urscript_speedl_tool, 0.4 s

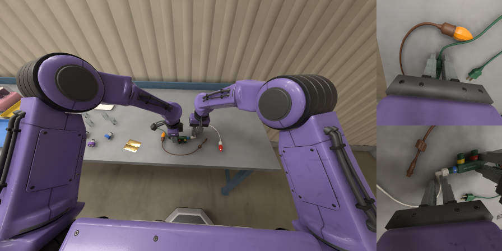R 40 565 411, -16 99 -2, -98 -16 -7, 19. L -73 579 376, 0 100 0, -8 0 100, 19. Camera 594, 0 78 63, 100 0 0

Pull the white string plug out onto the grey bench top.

speedl(in_tool([0.000, 0.001, 0.018, -0.02, 0.01, -0.02]), a=5) # right
rq_move(203) # right
speedl(in_tool([0.000, 0.000, 0.000, 0.00, 0.00, 0.00]), a=5) # left
rq_move(254) # left
